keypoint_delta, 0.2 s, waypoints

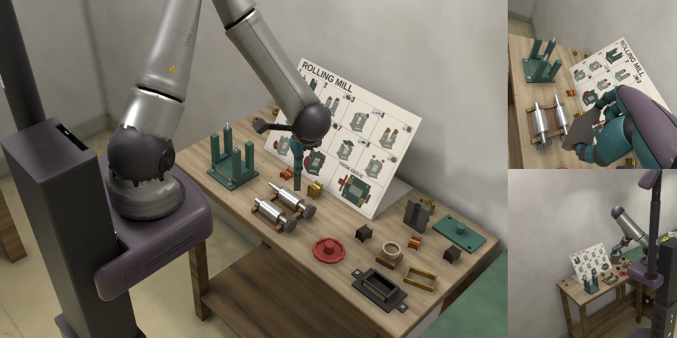R 103 838 1017, 1 100 6, 4 -6 100, 36, tips 15 13 124, 15 82 125, 6 45 62, -10 42 56, -22 41 51. Base. Camera 1085, 0 65 76, 100 0 0

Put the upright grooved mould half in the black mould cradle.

R559518455505498512486501481t501520497i502481498m500499501r500500500l500500500 B500500500
